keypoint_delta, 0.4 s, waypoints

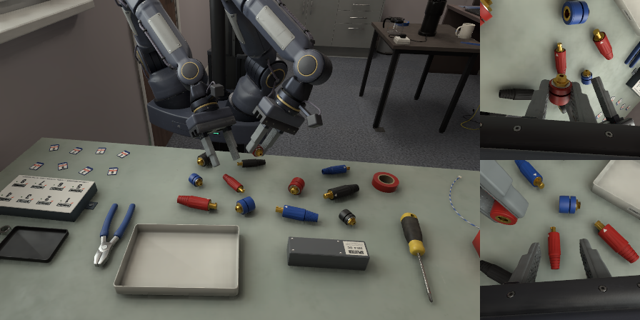R -31 456 654, 37 72 -59, -78 -10 -62, 50. L 45 427 654, -51 86 -10, -76 -50 -41, 27. Camera 534, 1 58 82, 100 -1 0

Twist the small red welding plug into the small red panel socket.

R503506494513495511513508511 L500500500520513512480486490
